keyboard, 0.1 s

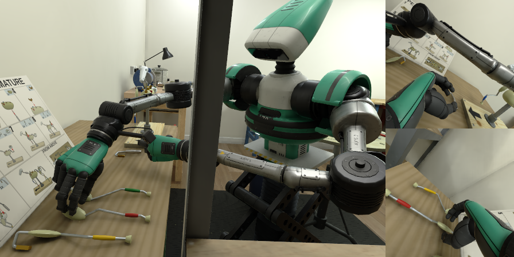R -226 306 459, -25 96 -14, -11 -17 -98, 34, tips 15 23 125, 24 71 125, 6 71 125, -10 40 66, -21 39 59. L -112 250 750, -39 22 89, 92 11 38, 22, tips 15 -28 124, 24 -65 126, 6 -65 125, -10 -40 66, -21 -39 60. Base. Camera 1190, 2 26 96, 100 -7 0

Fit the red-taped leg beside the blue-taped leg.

R> a1 f4 s1 x1
